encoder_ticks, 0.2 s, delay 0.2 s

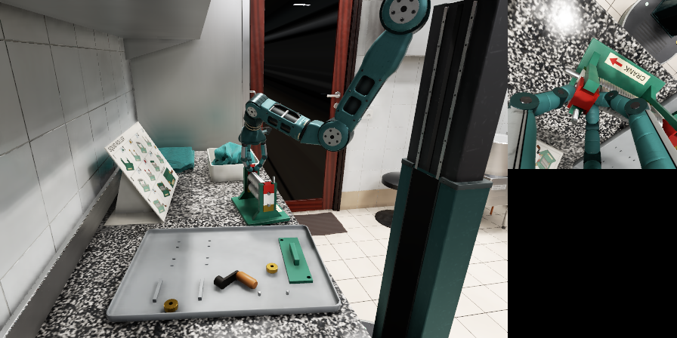R joints 38 18 94 -28 -82 -139, 395 -312 984, -2 0 -100, -13 99 1, 21, tips 0 -34 152, 10 6 152, -10 6 153. Torso joints 832. Base. Camera 590 752 1358, -17 -93 -33, -98 18 1
2480,2249,3116,1734,1110,462,21,0,-34,152,10,6,152,-10,6,153,832,0,0,2048

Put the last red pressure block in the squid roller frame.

2479,2250,3115,1732,1109,462,40,0,-56,151,15,9,152,-15,9,153,832,0,0,2048
